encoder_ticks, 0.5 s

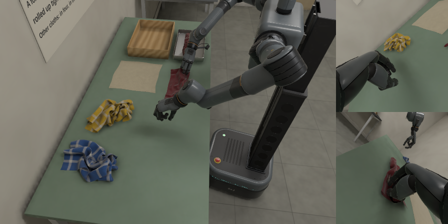R joints 59 65 -86 115 118 -20 -72, 462 -50 23, 18 28 -94, -11 96 26, 7, tips 17 35 124, 25 59 124, 6 58 125, -13 40 67. L joints 40 125 -86 136 18 -21 93, 418 426 127, 1 0 -100, -99 -17 -1, 19, tips 16 -29 124, 25 -65 124, 6 -64 124, -13 -40 66. Torso joints 665. Base. Camera 164 1127 963, 23 -64 -73, -94 -34 1
2723,2789,1071,3352,3390,1817,1233,7,17,35,124,25,59,124,6,58,125,-13,40,67,2505,3468,1066,3591,2252,1810,3110,19,16,-29,124,25,-65,124,6,-64,124,-13,-40,66,665,0,0,2048

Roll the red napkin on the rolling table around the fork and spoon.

2715,2781,1074,3343,3390,1816,1226,7,17,35,124,25,58,124,6,58,125,-13,40,67,2505,3467,1068,3590,2254,1809,3108,18,17,-29,124,25,-65,124,6,-64,124,-13,-40,66,665,0,0,2048
